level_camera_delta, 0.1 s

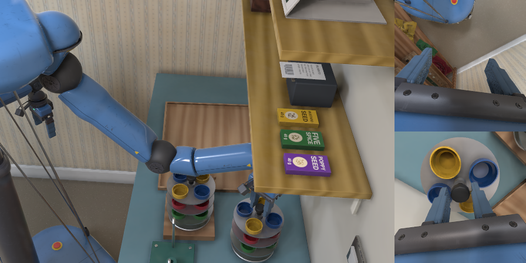R 239 1051 879, 0 100 0, -72 0 70, 38. L -551 1179 1357, 1 100 0, -70 0 72, 94. Base. Camera 2085, 3 65 76, 100 -5 0

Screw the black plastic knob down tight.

R499500500500446501500 L500500500
